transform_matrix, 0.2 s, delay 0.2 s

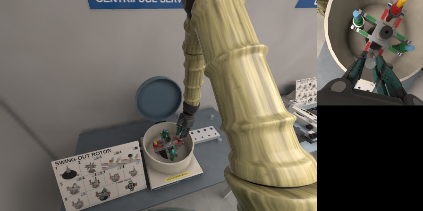R 597 -323 207, -2 13 -99, 98 18 0, 26. Base. Camera 133 -26 854, 75 -23 -62, -29 -96 0
matrix: -0.182 0.983 -0.025 0.597 0.974 0.184 0.135 -0.323 0.137 0.000 -0.991 0.207; gripper: 0.026
base: 0.000 0.000 0.000

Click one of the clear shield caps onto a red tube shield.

matrix: -0.184 0.983 0.002 0.596 0.983 0.184 0.010 -0.319 0.010 0.004 -1.000 0.202; gripper: 0.015
